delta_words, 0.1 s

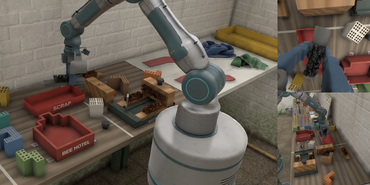R -227 717 1350, 1 100 -1, 40 -1 -92, 39. Base. Camera 843, 5 48 88, 99 -11 0

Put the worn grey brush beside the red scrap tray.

R left 29 down 5 away 3 ccw 18 tipleft 1 close 10 B500500500
